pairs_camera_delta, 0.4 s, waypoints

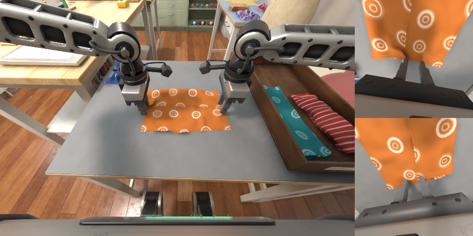R 156 -43 438, 0 57 82, 2 -82 57, 29. L -112 -36 434, 0 58 82, -2 82 -58, 29. Base. Head 0 53. Camera 353, 0 -61 -80

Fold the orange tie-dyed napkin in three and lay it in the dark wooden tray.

R: position x=+0 y=+29 z=-39 rotation rx=+0.3 ry=-1.4 rz=-1.8 grip=+6 | L: position x=+5 y=+28 z=-39 rotation rx=+0.4 ry=+0.7 rz=+0.9 grip=+6 | base forward=+0 left=+0 turn_left=+0.0
